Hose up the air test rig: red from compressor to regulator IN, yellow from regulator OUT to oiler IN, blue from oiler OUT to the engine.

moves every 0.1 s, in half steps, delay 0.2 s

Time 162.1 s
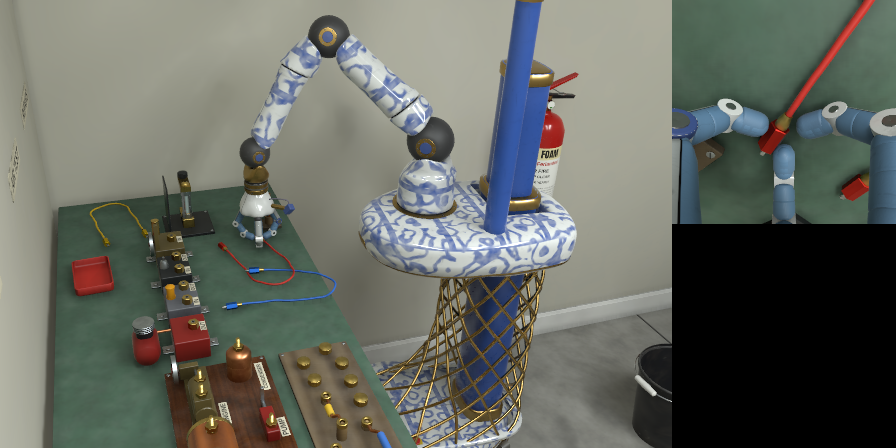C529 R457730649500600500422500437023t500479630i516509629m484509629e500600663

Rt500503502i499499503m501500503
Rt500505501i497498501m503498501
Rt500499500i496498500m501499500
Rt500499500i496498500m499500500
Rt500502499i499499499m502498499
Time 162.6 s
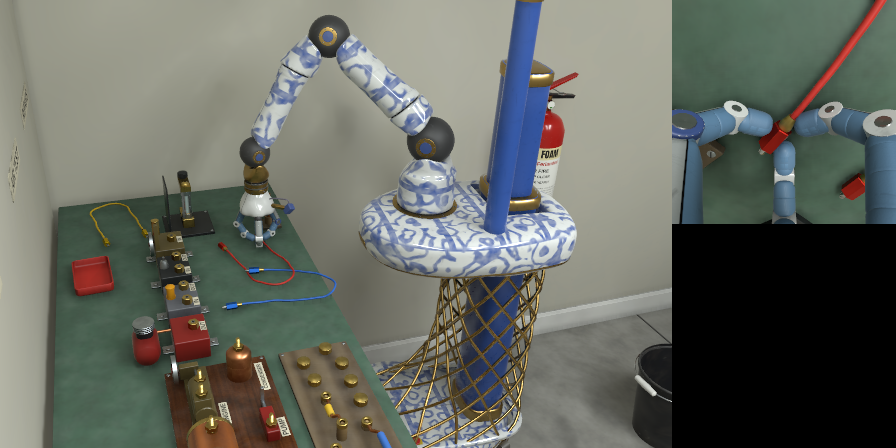C529 R457730649500600500422500437020t500481633i515509633m485509633e500600663

Rt500505497i498498497m505497497
Rt500507497i496497496m508495496
Rm506496496
Ri496497498m505495497
Rt500506497m503495497
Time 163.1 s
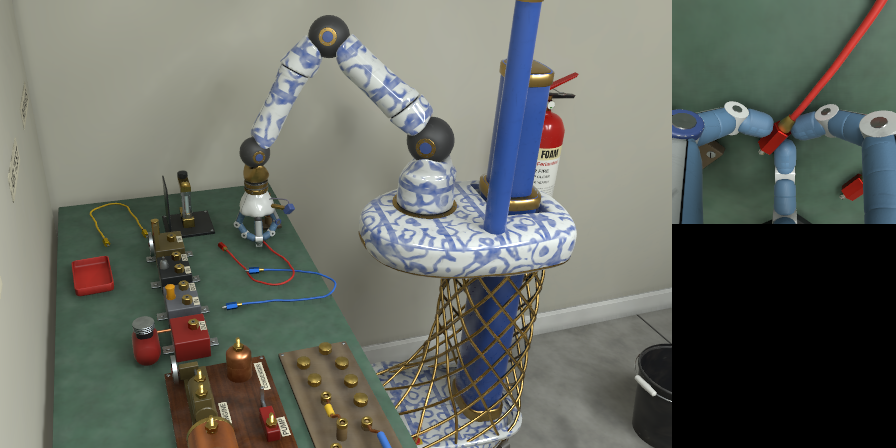C529 R457730649500600500422500437015t500482632i512508631m488508631e500600663

Rm503495498
hold
hold
R500496500i498496498
R500492500
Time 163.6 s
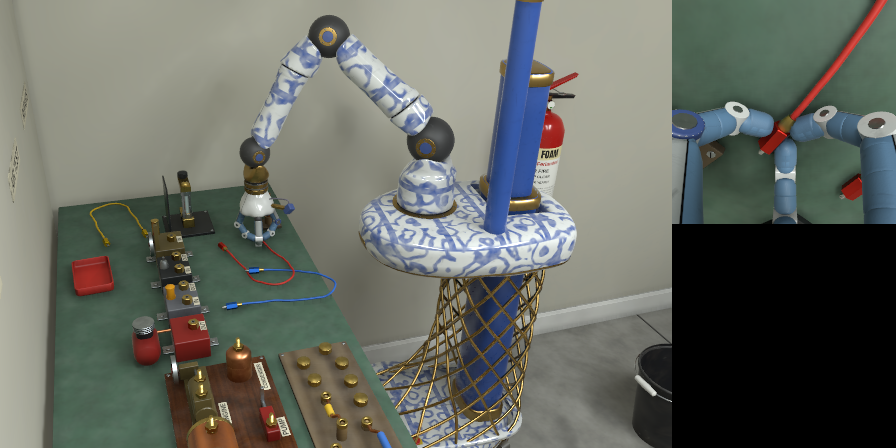C529 R457730649500600500422500437014t500482632i511507631m489508631e500600663

R500486500
R500482500i499496499m502495498
R500480500
R500480500
R500482500
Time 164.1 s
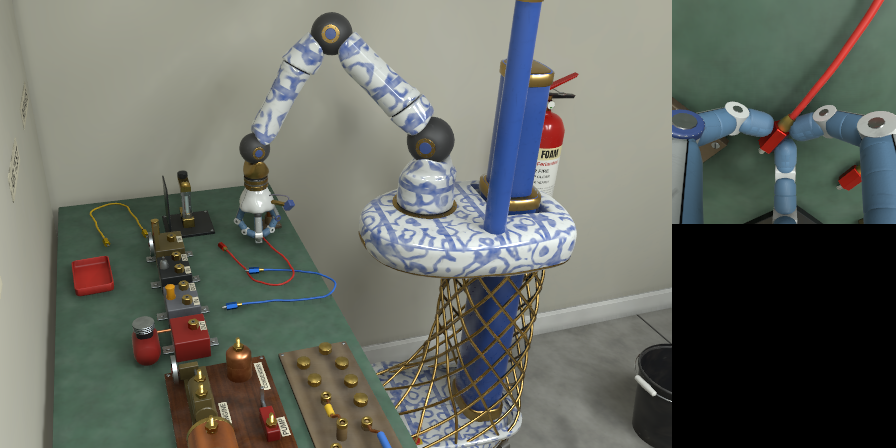C529 R457727649500600500422500437014t500482633i511507631m489508631e502599663

R500486500t500507496m501495498
R500492500
hold
hold
R501492498502506501500
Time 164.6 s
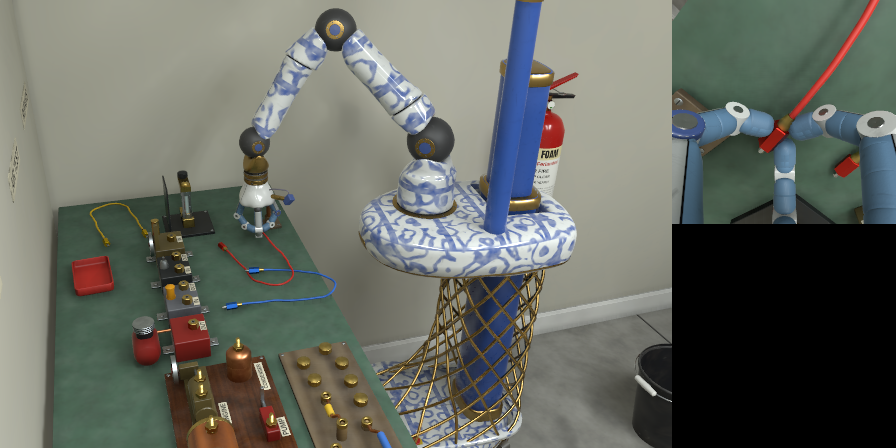C529 R457723649500600500422500437014t500482633i511506631m488507631e504596663

R500482492501514502500
R502468478502522507500
R504456462504528509500
R503444445503532511500
R498440433501534513500
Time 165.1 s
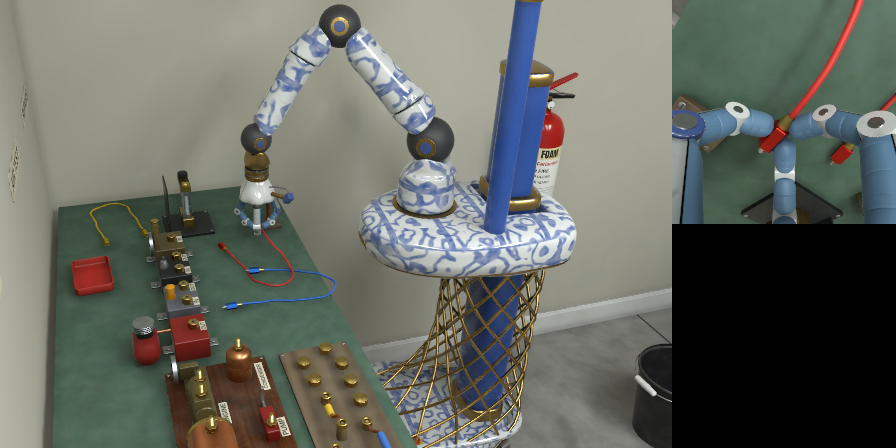C529 R457719646497600502415498447014t500482633i511506631m488507631e506593660

R493448434496534515500
R492458440489532518500
R492466448485528517500
R491472456483528516500t500507495i500497499m501495498
R490478460479528517500
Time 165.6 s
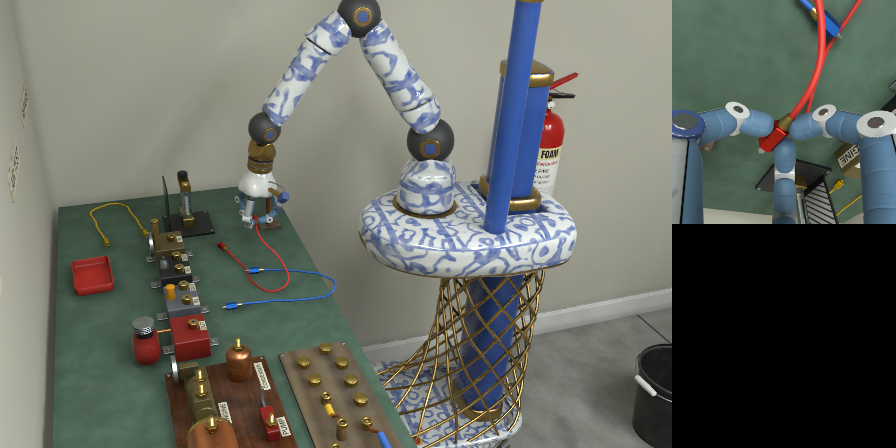C529 R456706630484599500405484474014t500482633i511506631m488507631e517584648

R490484462479526517500
R490484462477526516500
R490486462477526514500
R490488462475524514500
R488490461475524516500
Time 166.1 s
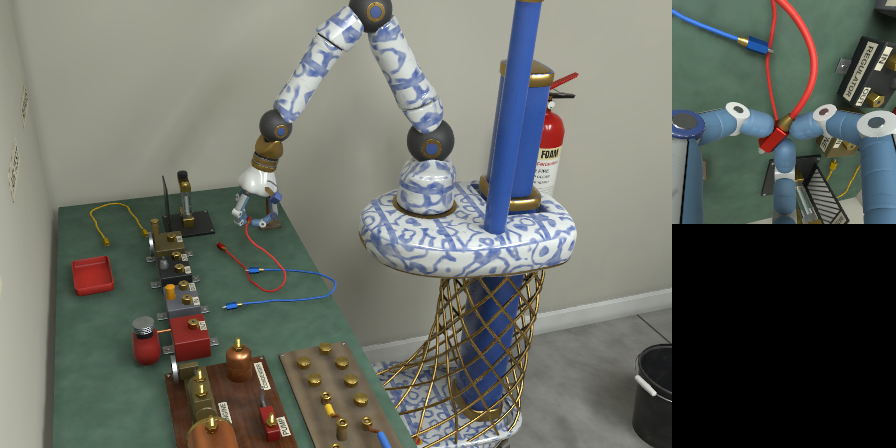C529 R453700619468594488405468502014t500483632i512506631m488508631e522581645

R488492461473524513500
R486494459473524513500
R486498459473524513500
R487498457473524513500
R485500458472522513500
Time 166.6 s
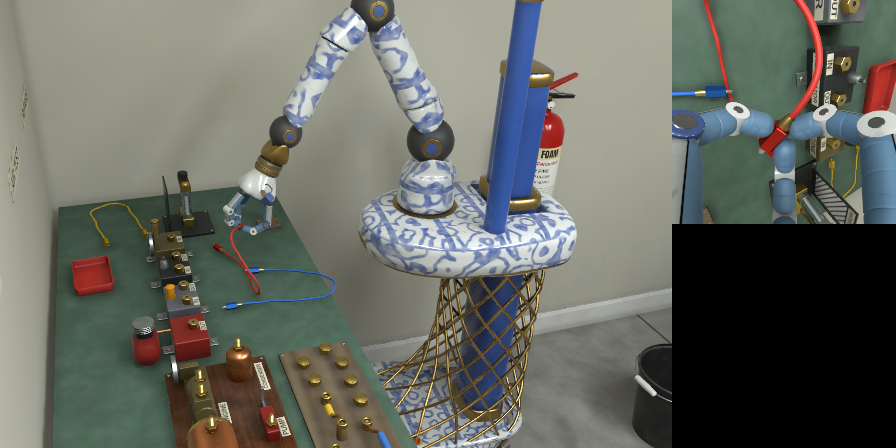C529 R449698609453585477413461531014t500483632i512507631m488507631e524580644

R483500456472522513500
R482504453472522513500e474516482
R483506450472524513500e470520475
R483508450473524513500
R481510449473522515500
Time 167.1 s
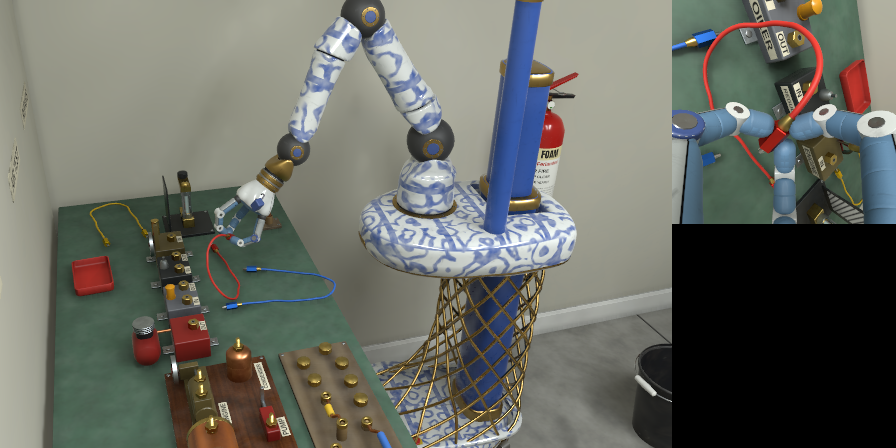C529 R444698597439572468427463557014t500483632i512507631m488507631e518583642

R479512442474522518500
R478514438474522518500
R477516433478522521500
R478518430479522523500
R479518426481522524500
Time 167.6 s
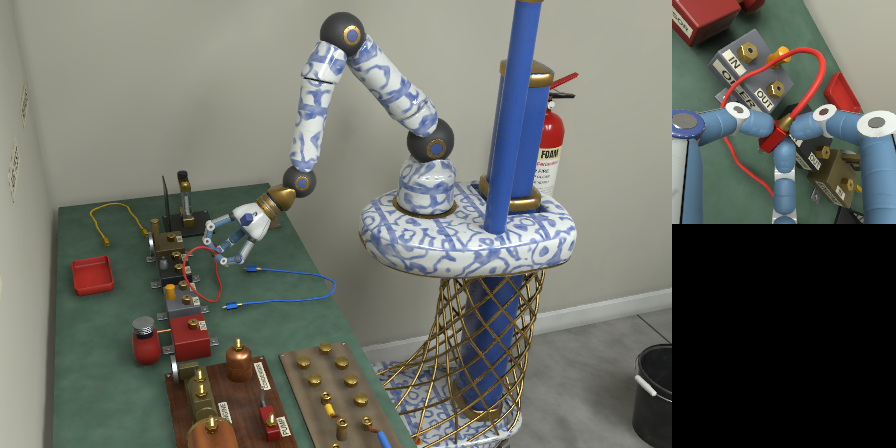C529 R438700582423555467446470579014t500483632i512507631m488507631e508592633

R482516424483524524500
R484514423484524527500
R488510422484524527500
R492504423482524526500
R498498425483524524500
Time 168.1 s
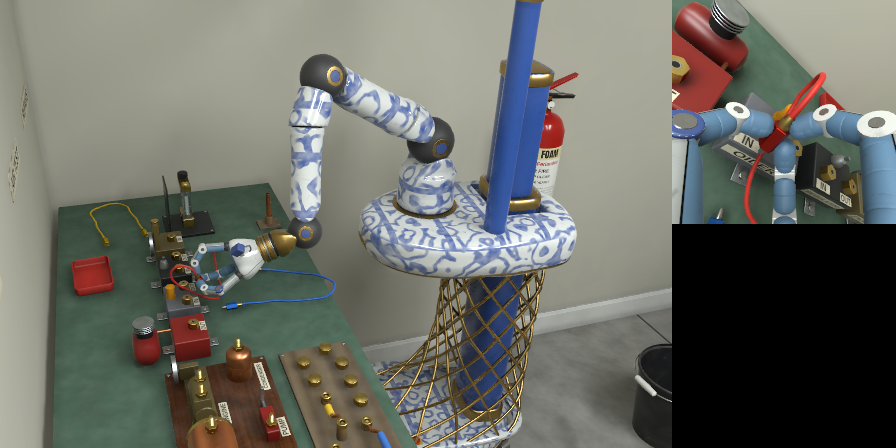C529 R433704563408532478470475592014t500483632i512507631m488507631e498610615

R504494426483524524500
R506492433484522520500
R506496450486516515500
R503500466489510509500
R503502482
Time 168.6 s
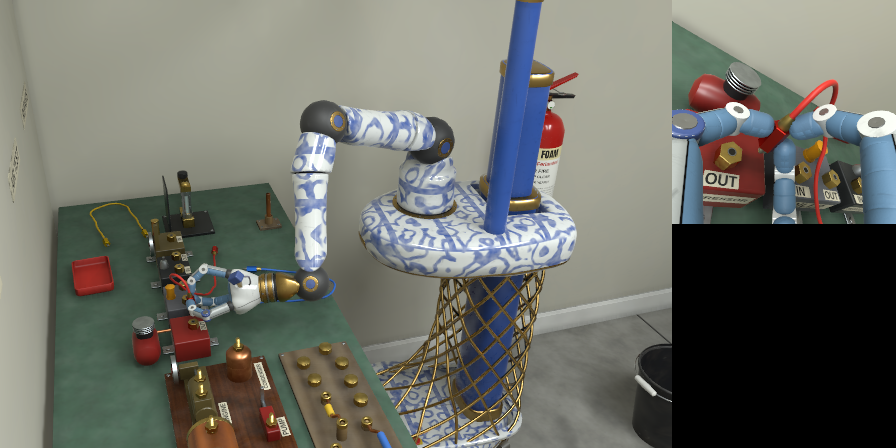C529 R432703547401513494492485599014t500483632i512507631m488507631e499628596

hold
hold
hold
R499504502
R499508504502500501500
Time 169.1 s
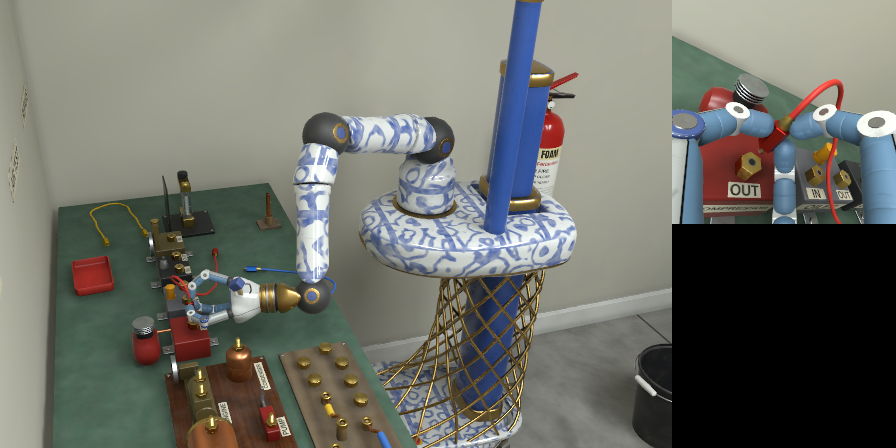C529 R433703542400508498497489599014t500483632i512507631m488507631e500633592

R499510502
R500512500
R500510500
R500510500
R500508500
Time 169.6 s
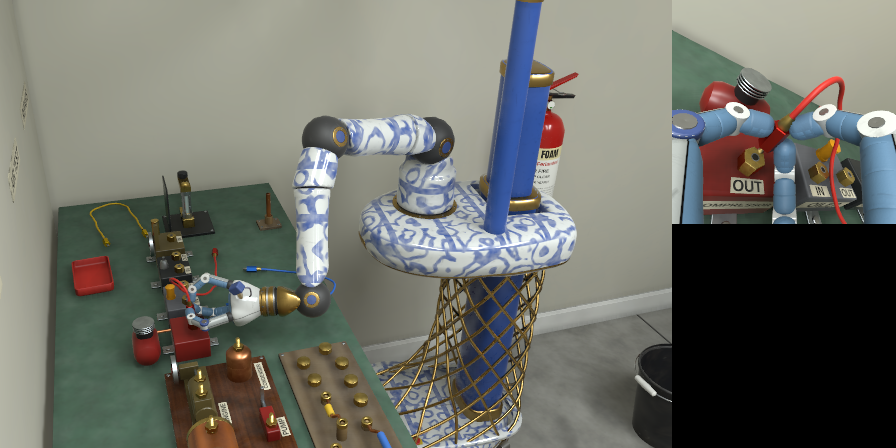C529 R433705543400508498497488599014t500483632i512507631m488507631e500635592

R502508501
R499508502
R499506502
R499506502i500496499m500495499
hold
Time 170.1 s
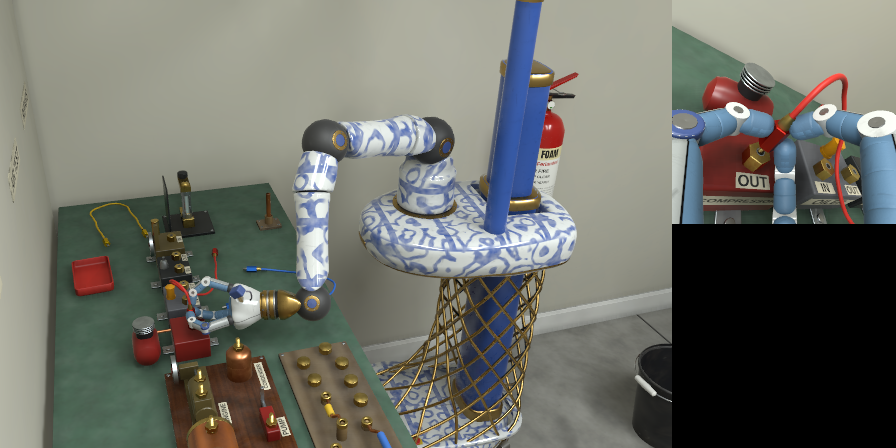C529 R433707543400508498497489599013t500483632i512507631m489507631e500637591

hold
R500506500501500498500t500513491i491492493m506490494
R502506501500500494500t500520484i482487483m515485484
R502508501500498492500t500524479i477485476m520483477
R504512501500498492500i479485478m519483478
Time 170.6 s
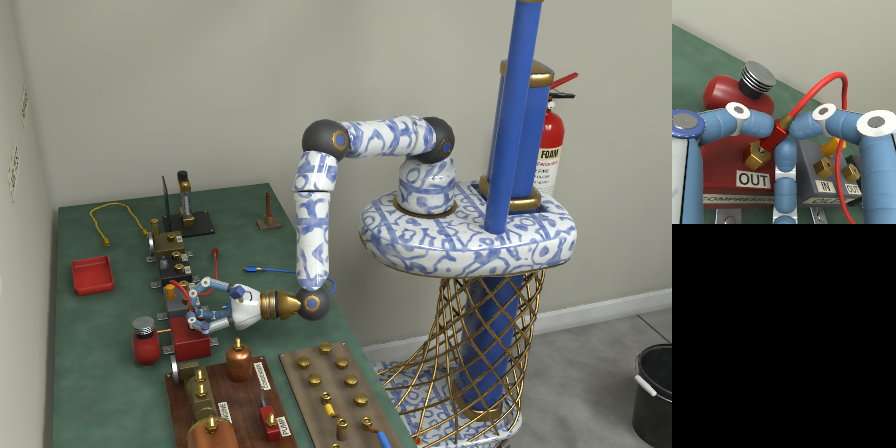C529 R433708543400509498497488599012t500483632i511506631m490507631e500637591

R504514501500500492500m514482482
R506516502500500492500t500522481m510481484
R504518501501500490500
R503520503501500490500
R503522503503500490500t500521483i476487475m514484479
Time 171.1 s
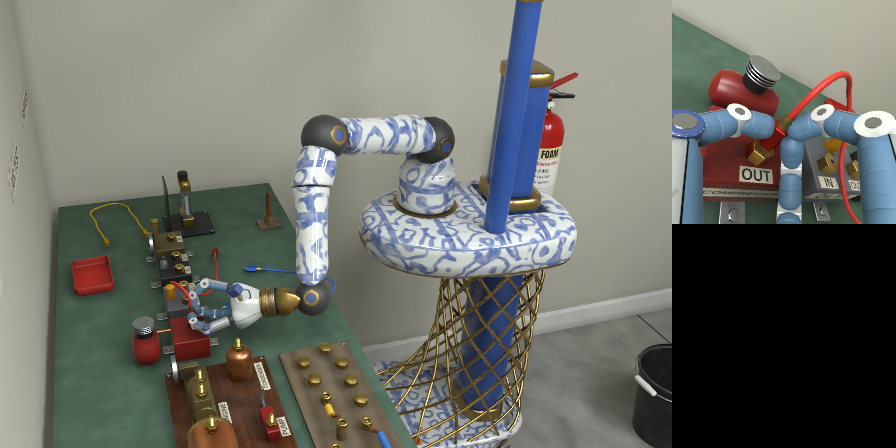C529 R433708543401515498496489599009t500484631i511505630m498508628e499635593

R504524501503500490500
R504518501
hold
hold
R502512501
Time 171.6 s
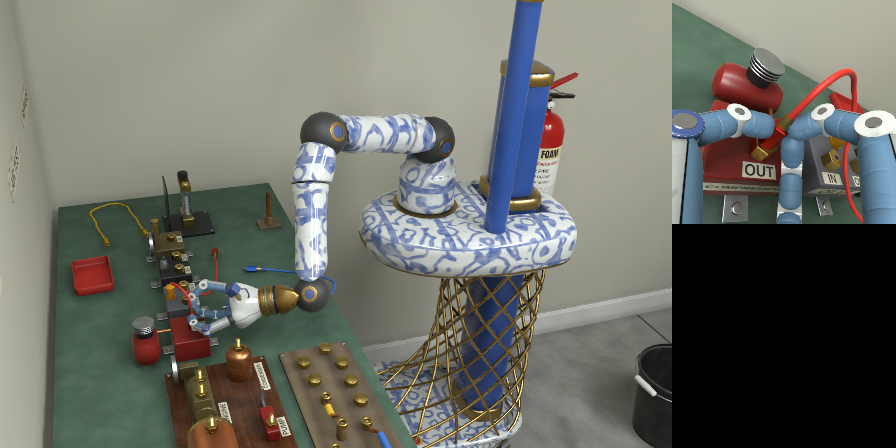C529 R433710543402520498496490599009t500484632i511505630m499508628e499634594

R500506500
R498502499
R498498499
R498496499
hold
hold
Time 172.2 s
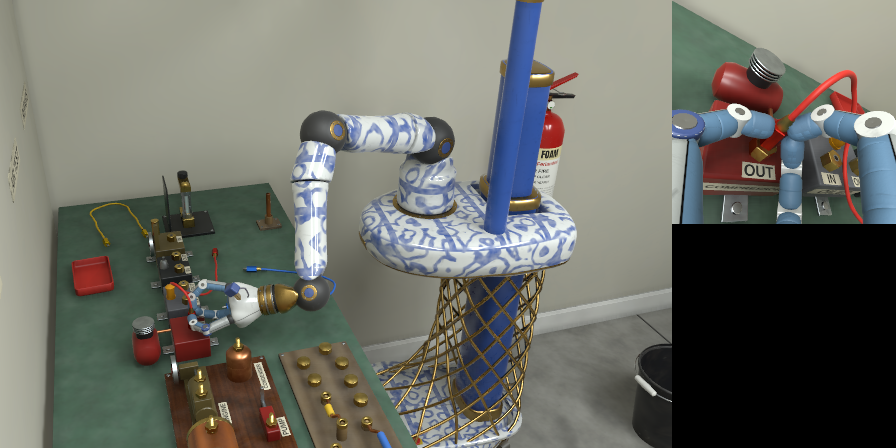C529 R433709542402521498496489599009t500484632i510505630m498509628e499633594

Rt500512492i487492489m509491490
Rt500500501i499500500m501500500
Rt500499500i501500500m499500500
Rt500498500i502500500m499501500
Rt500498500i502500500m498501500
Rt500498500i503501500m498501500
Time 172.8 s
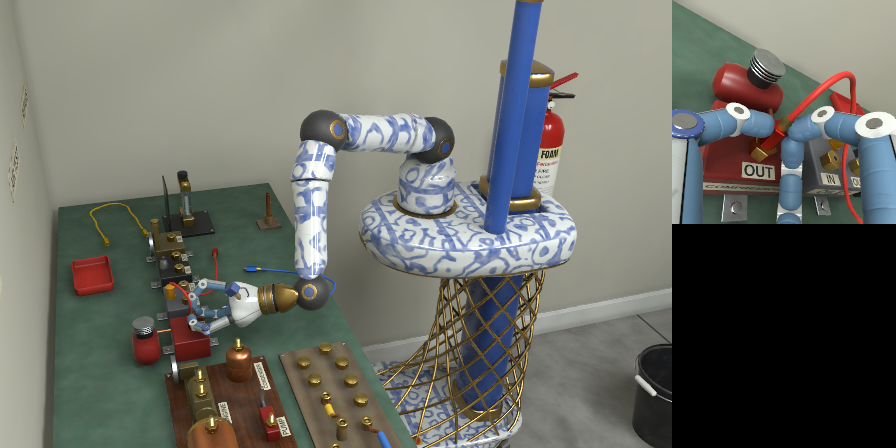C529 R434709542402521498496489599010t500483632i510507631m497509629e499632594

Rt500496500i506502501m491502502
Rt500496500i507503501m489501502
Rt500499501i505502502m490500503
Rt500502500i502501501m493501502
Rm493500503
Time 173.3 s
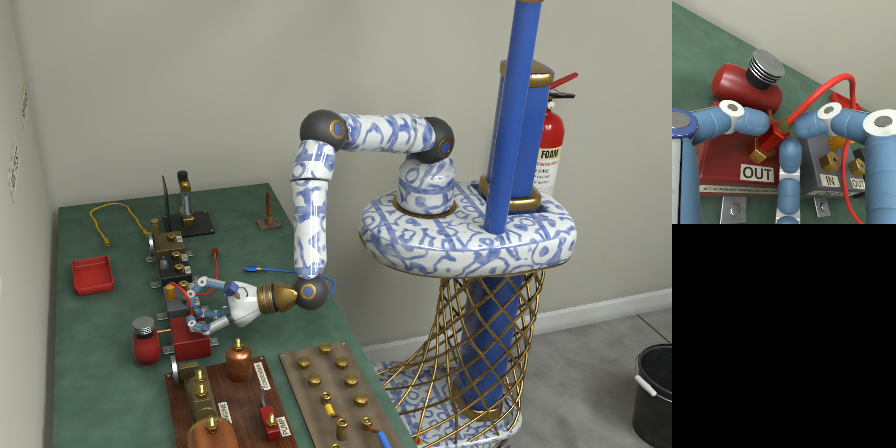C529 R433709542402521498496489599018t500479632i515508631m492511630e499632594

Rm492500503
Rm491500503
Rm491499503
Rm490499503
R502504501m490499504
R506500502m489499504
R510496501m488499503
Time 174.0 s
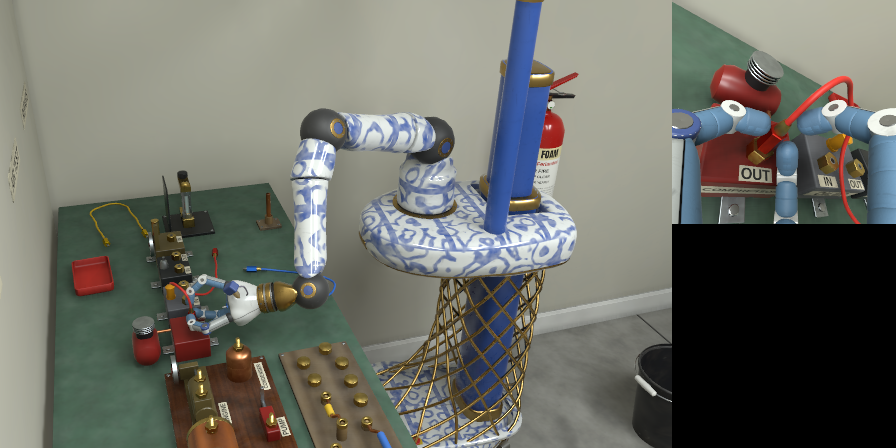C529 R433708542402521498496488599023t500480632i518510632m486511631e499632594

R516492500t500496500i503502500m486501502
R523486500m488502501
R531476500t500495500i504503500m490503500
R539462501t500496501i504503501m500503499
R536462506504496499500i503502500m505502498
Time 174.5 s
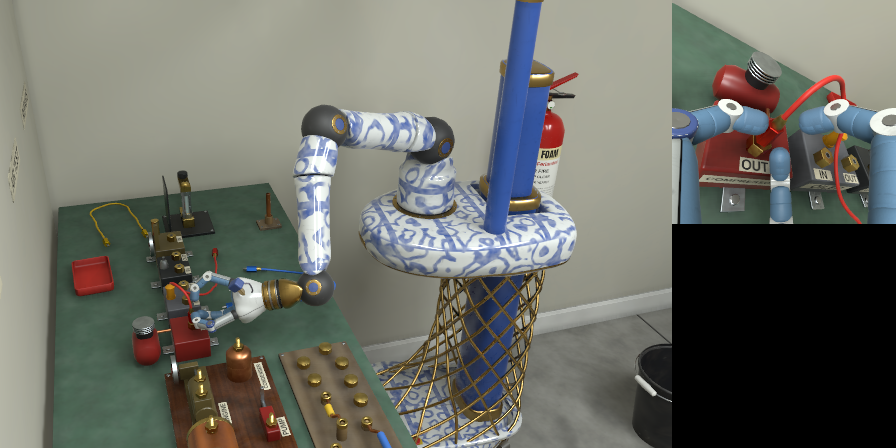C529 R436707543402522498496489599031t500478632i519510632m475510634e500629594

R520472518510490494500m506501498
R505486528517484492500
R495496532520478487500m502500500
R492502537523476484500
R492502543523476484500m501500500
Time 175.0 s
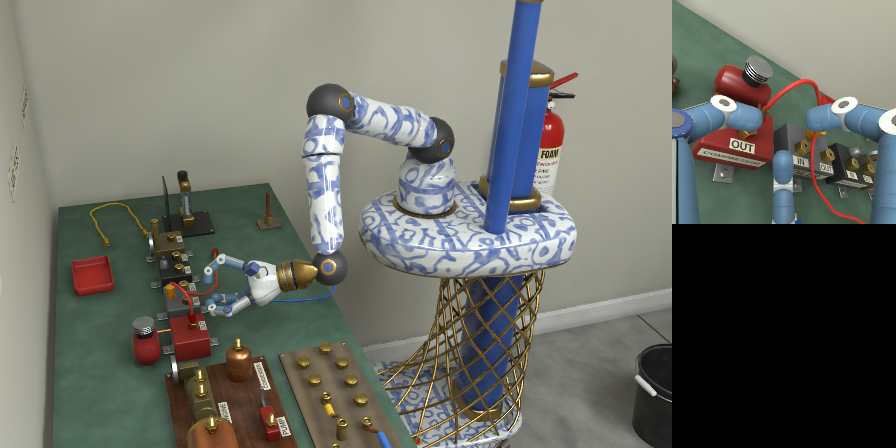C529 R443699546403525493488483598039t500473633i523513632m475514632e502619599

R493504548524476482500e496452561
R492504552524476482500
R490504557524478480500
R489504561524478480500
R488504565522478479500
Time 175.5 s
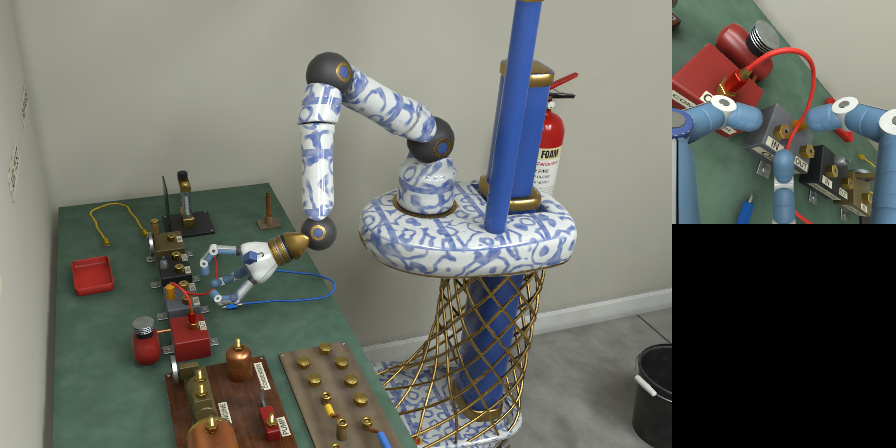C529 R441701556411541480464466587038t500473633i523514632m476514632e501606613

R487504569523478477500
R488504572523480477500
R488506573523480477500
R487508575523480475500
R487508575523480475500
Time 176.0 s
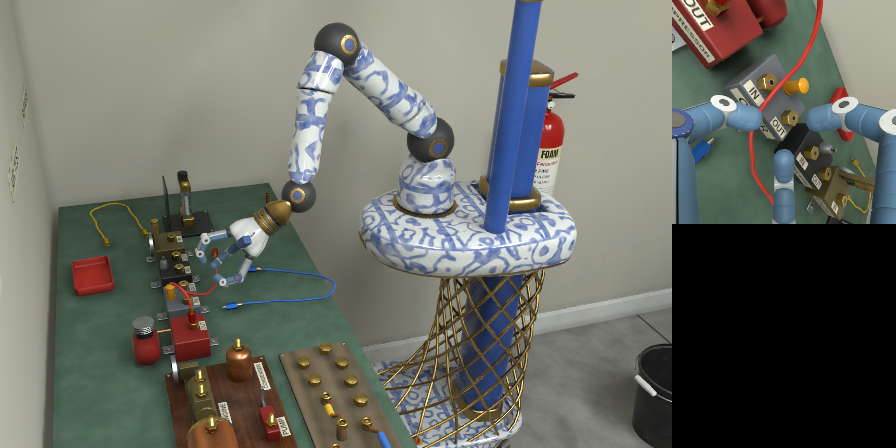C529 R439702573425562475442458570038t500473633i523514632m476514632e505595627

R487508575523480475500
R487510575522480475500
R487512575520478474500
R488512573520478474500
R487512571520478474500
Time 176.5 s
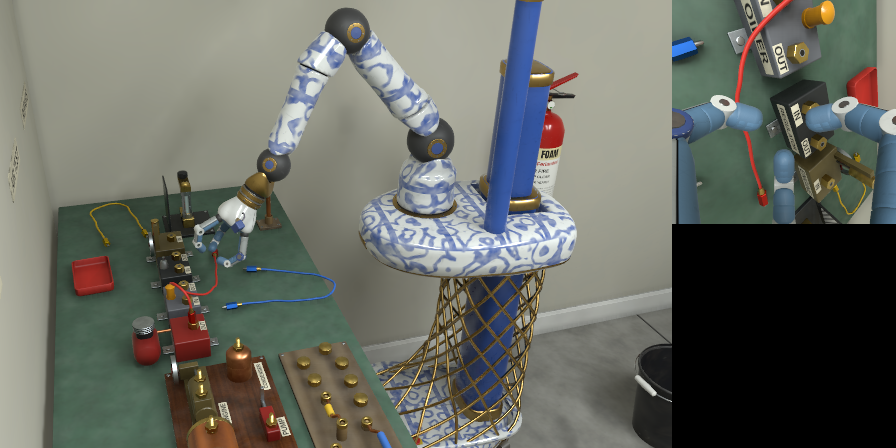C529 R436705591443579477424459551038t500473633i524514632m476514632e510589633

R488512567522478475500
R489514570522478475500
R491514564520480474500
R490514559520480474500
R488514557519478476500
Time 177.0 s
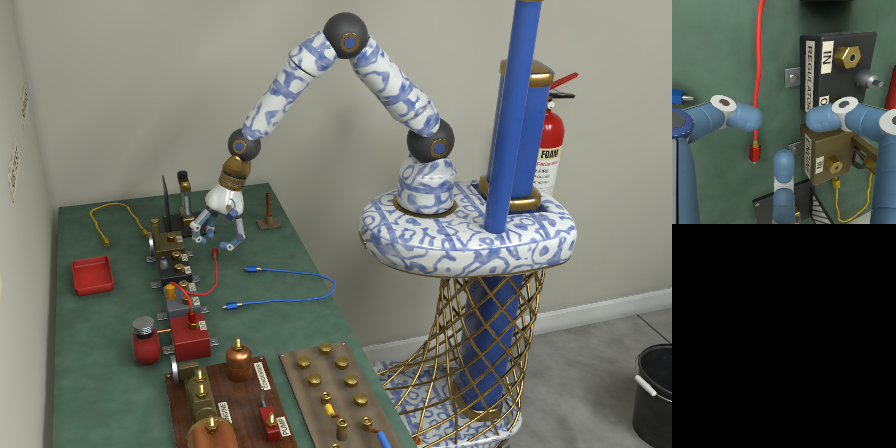C529 R433709612469594484407473525038t500473633i524514632m476514632e509592629

R491514554517478476500
R493514548517480476500
R494516536514484479500
R496516524511488484500
R498512516505494491500
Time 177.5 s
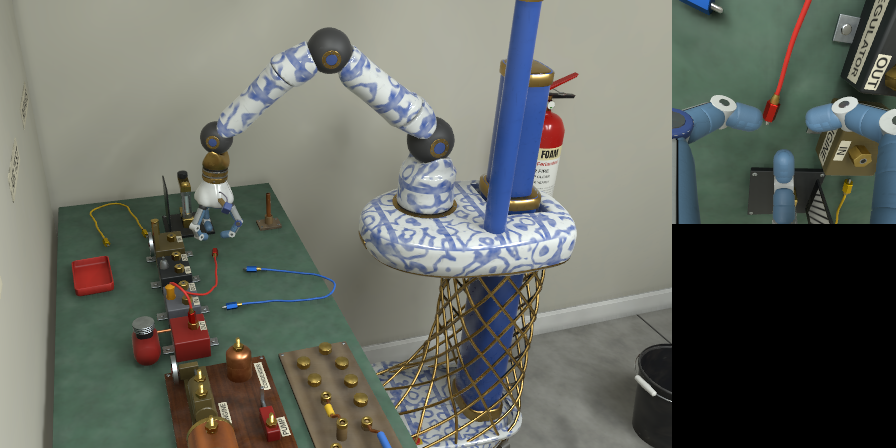C529 R431713627492600496400492503038t500473633i524514632m476514632e500600629

hold
hold
hold
hold
R499512496504496501500
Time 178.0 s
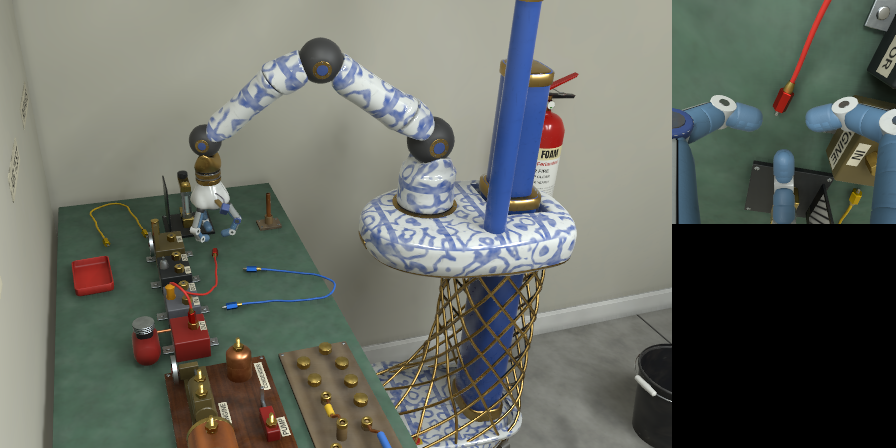C529 R431715630500600500400500497038t500473633i524514632m476514632e496605629

R498526493506490502500
R494542490508484500500
R494552492510482501500
R498550493508486502500
R501540498504494501500
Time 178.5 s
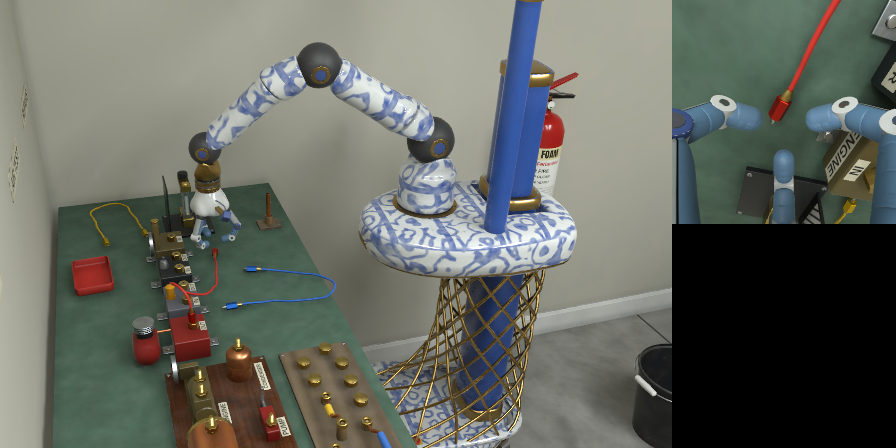C529 R431719629500600503400500493038t500473633i524514632m476514632e495608626

R499526502
R499518502
hold
Ri500500501
hold
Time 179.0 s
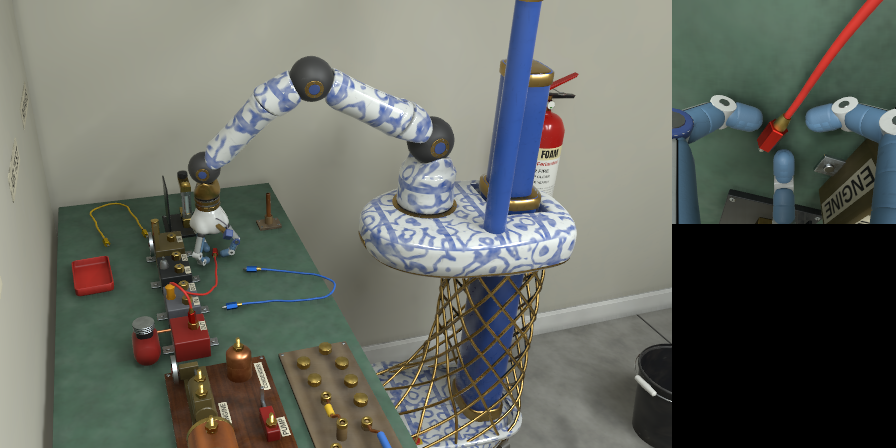C529 R430729628499600507401500485038t500473633i523513632m476514632e492613624

hold
Rt500501499
Rt500503499i498498500m503498499
Rt500505498i495497498m506496497
R501500502t500505497i493496497m508496496
Rt500505498m506497497
R500498500i496498499m504498499
Rt500501501i499500501m501500501
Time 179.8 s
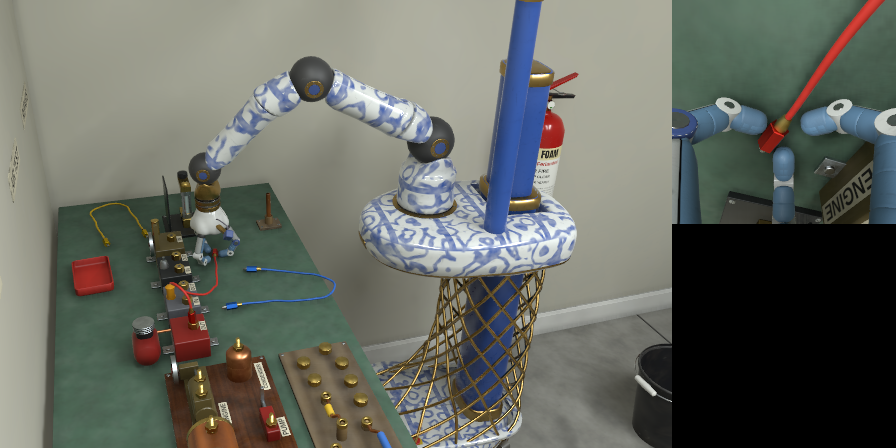C529 R430730629499600507401500485028t500477631i519511630m481511630e492614624

Rt500496503i504502504m496502504
Rt500499501i500500502m500500502
Rt500503499i496498499m503498499
Rt500503501i499499501m501499501
Rt500501500m500500501
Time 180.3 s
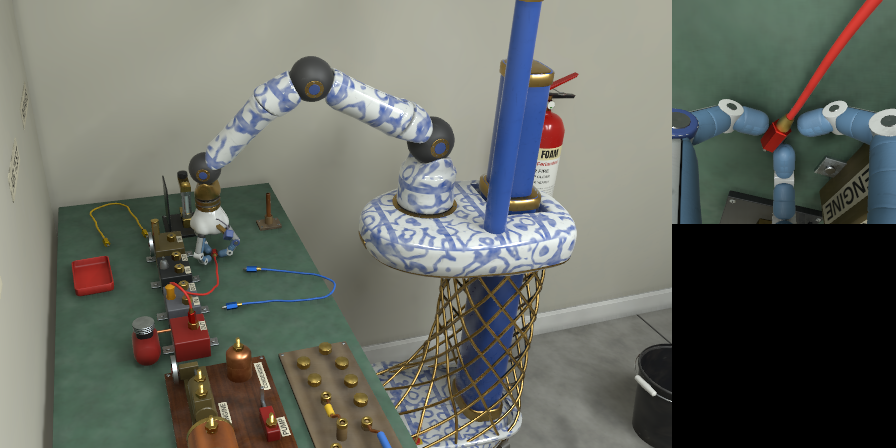C529 R430729629499600507401500485026t500478632i518510632m482510632e492613624

R500500500t500502499i499499499m502499499
Rt500504498i495497497m505497497
Rt500504498
Rt500505499i495497498m505497498
Rm503497499
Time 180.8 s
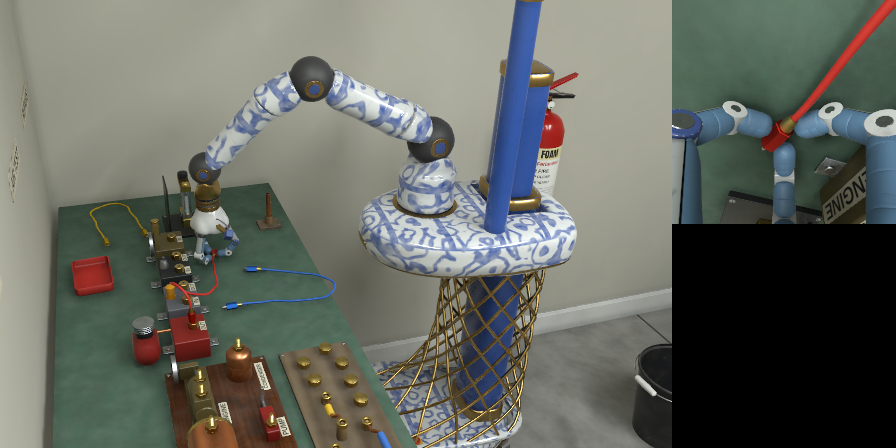C529 R430729629499600507401500485020t500481631i515509631m485509631e492613624

Rt500505498
Ri497497498m502496499
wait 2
R500498500
R500492500
R500486500
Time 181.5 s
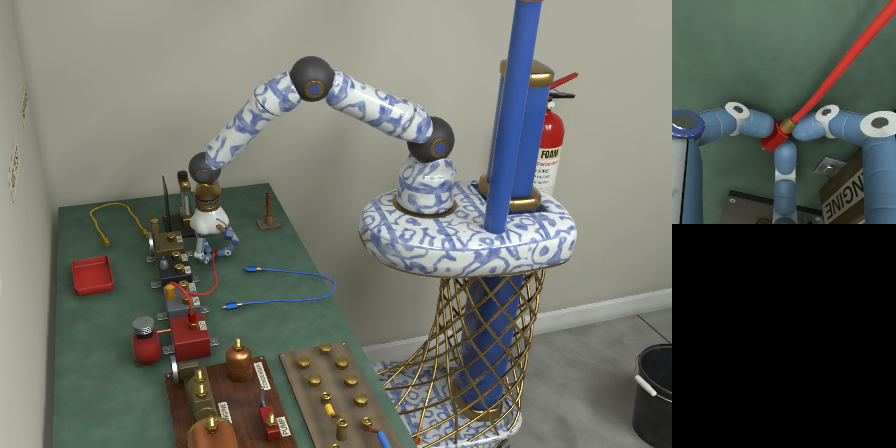C529 R430729629499600507401500485015t500482632i512508631m488508630e492613624

R500482500
R500480500t500505497i498496498
R500480500
R500482500
R499486502
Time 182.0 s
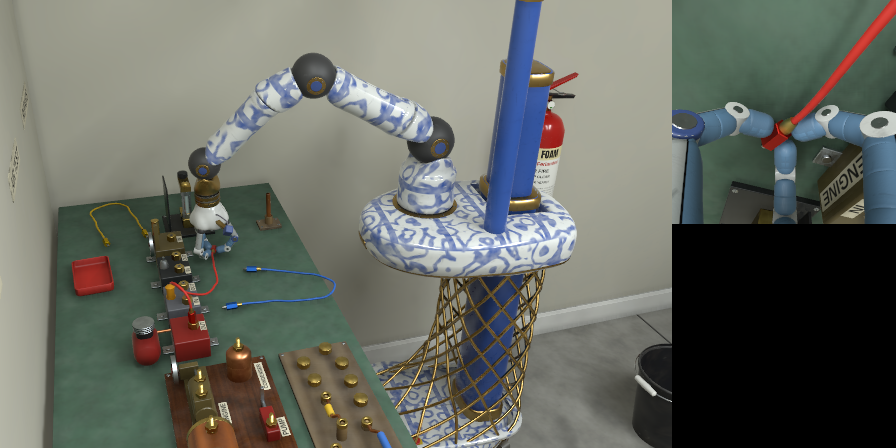C529 R430726628499600507401500485015t500482632i512508630m488508631e493611624

R499492502
Rt500506497m501495499
hold
hold
hold
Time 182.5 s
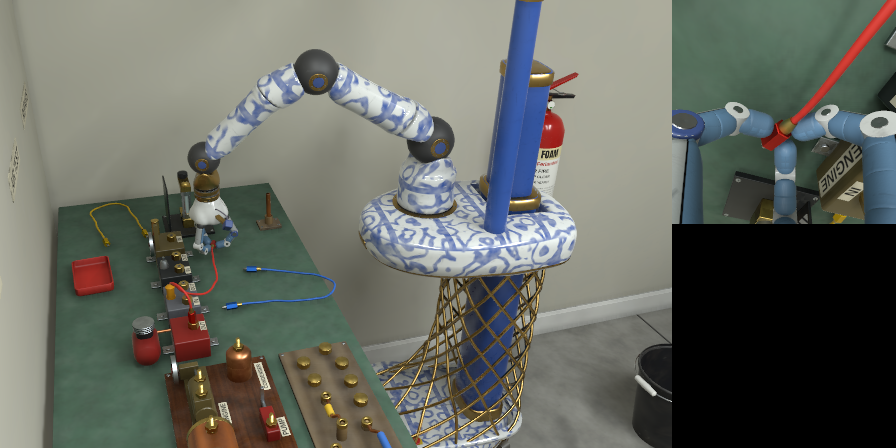C529 R430723629499600507401500485015t500483632i512508630m488508631e494610624

R502492499499506502500
R504480495499514504500
R507460491496522505500
R508444486493530509500t500506496i499496499
R507432483492532514500
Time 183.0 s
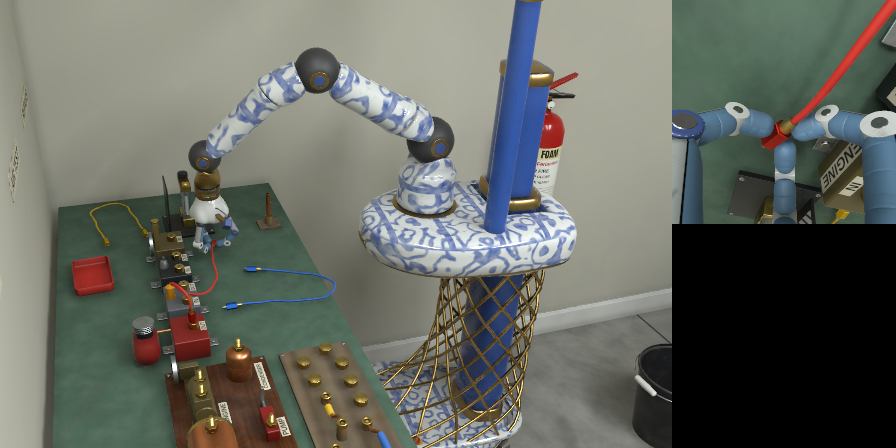C529 R430721628498600507401499490015t500483632i512508630m488508631e495608624

R505428483489532518500
R502428484486530519500
R500432485486528521500
R497434487485528525500
R497438487483526524500
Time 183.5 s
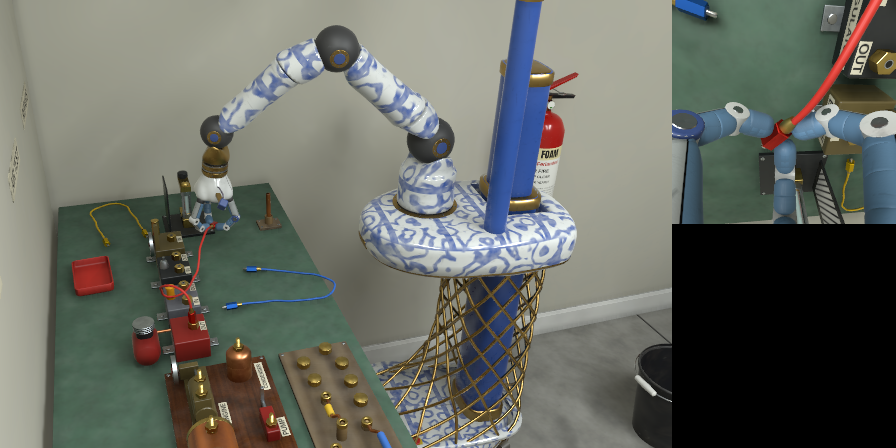C529 R431705624486599500402486517015t500483632i513508631m488508631e506596625

R495440488483524524500
R494440486483524524500
R494442486483524524500
R493444488482522526500i499495498m500495499
R493446488482522526500
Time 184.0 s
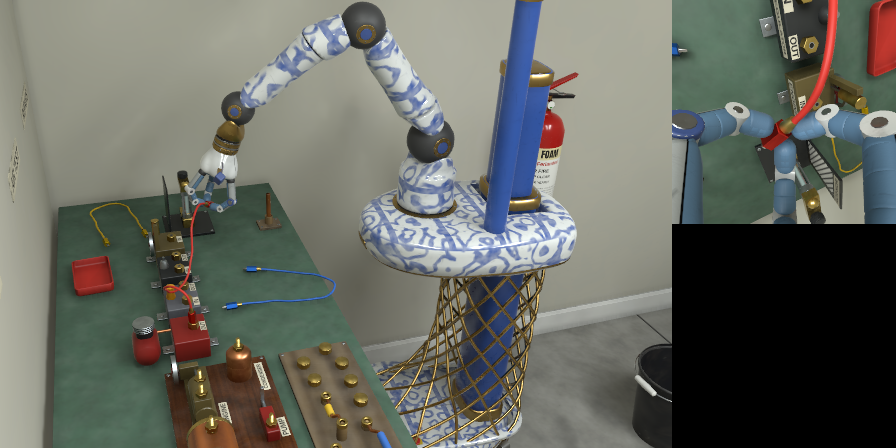C529 R430688620464593491414471542015t500483632i513508631m488508631e519584628

R492448485482522528500
R490452485482522528500
R488458484482520528500
R488464482482522528500
R488472482482524526500
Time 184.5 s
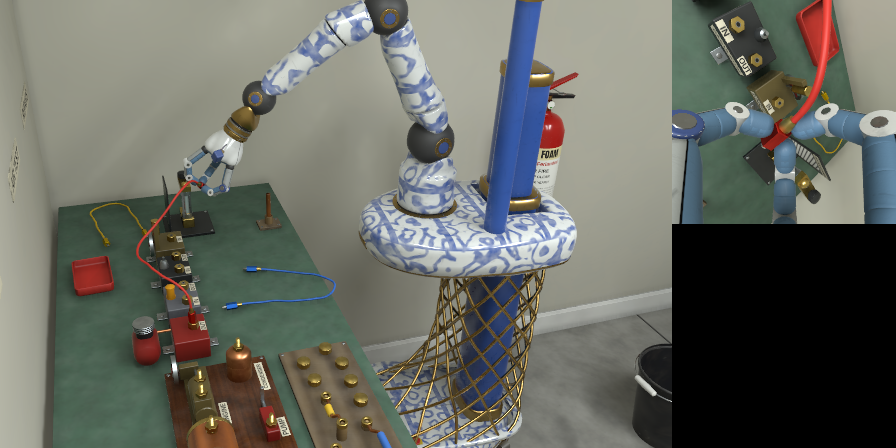C529 R427674617441580487434461564015t500482632i513507631m488508631e530578632

R487480480482524526500
R487490480482524526500
R487504480483526524500
R488516476481526522500
R487530472481528522500
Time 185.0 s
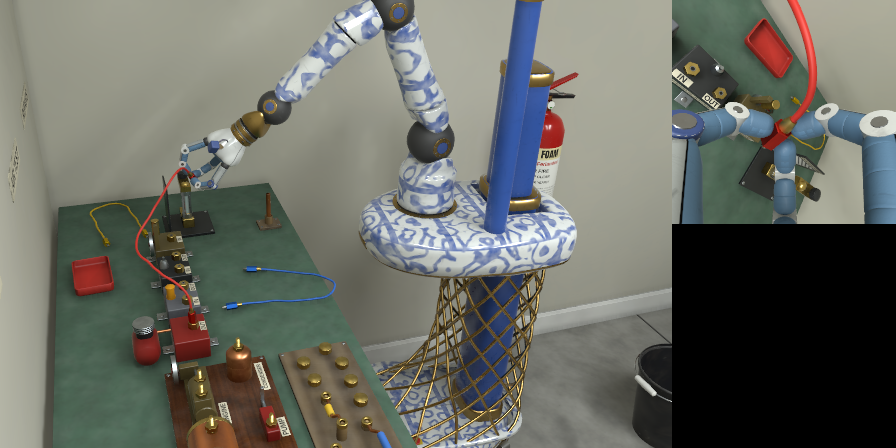C529 R423667612422561490458460582015t500482632i513507631m488508631e533577634

R485544471481528522500
R486560469484528520500
R488574468484530520500
R491584464481528522500
R492592462480526521500
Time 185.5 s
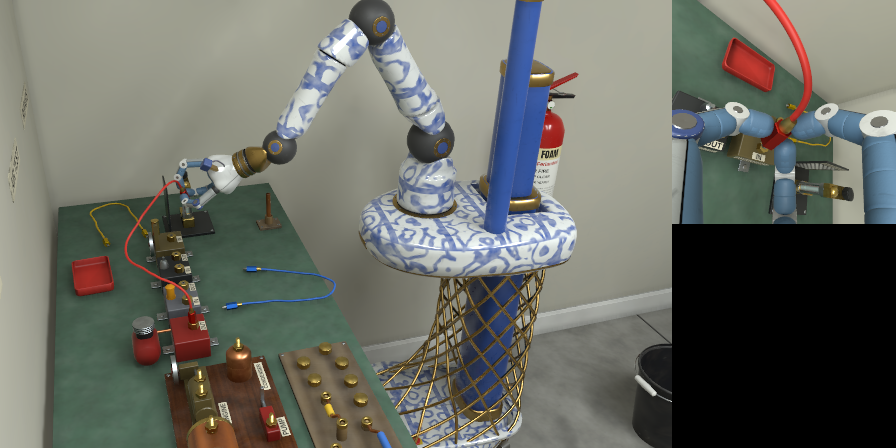C529 R420674607411546501485468593015t500482632i513507631m488508631e521584625

R492592462480524521500
R494584463482520520500
R495562474488512513500
R495540486494506507500
R499520496
